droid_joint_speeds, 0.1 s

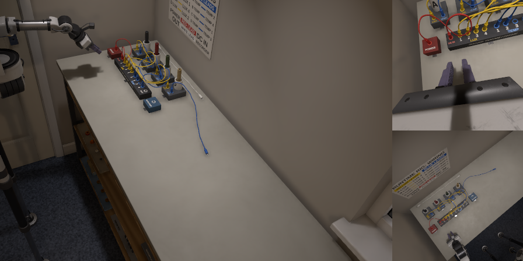R joints -103 96 92 112 -86 -46 -13, 698 343 983, 64 2 -76, 1 -100 -1, 22. Torso joints 662. Base. Camera 228 -1294 2047, 42 59 -69, 86 -49 10

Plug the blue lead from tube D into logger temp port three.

[-0.50, 0.03, -0.09, 0.52, -0.02, -0.03, -0.03, 0.80, 0.004, 0.000, 0.000, 0.00]
